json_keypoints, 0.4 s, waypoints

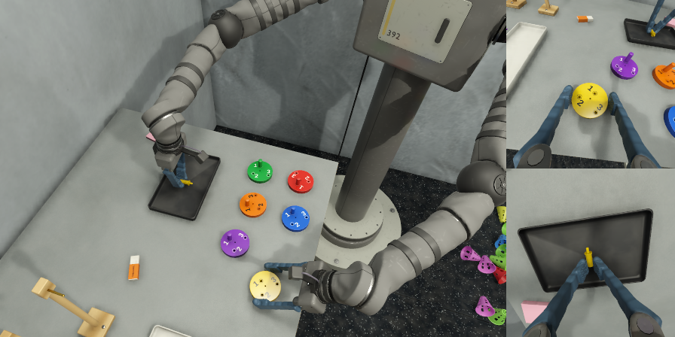R 655 -353 17, 1 -2 -100, 92 40 0, 10. L 743 30 20, 26 -71 -66, -94 -35 0, 73. Camera 982 185 873, -46 -37 -80, -62 78 -1
{"right": {"points": [653.3, -350.8, 137.2, 640.9, -359.3, 17.2, 668.5, -347.2, 17.2]}, "left": {"points": [711.8, 115.0, 99.0, 699.3, 13.8, 20.3, 786.9, 46.0, 20.3]}}

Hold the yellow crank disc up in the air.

{"right": {"points": [597.0, -331.4, 271.0, 618.8, -325.4, 152.8, 632.9, -311.8, 157.8]}, "left": {"points": [687.4, 96.3, 222.4, 659.6, -4.6, 151.0, 737.7, 14.3, 140.0]}}
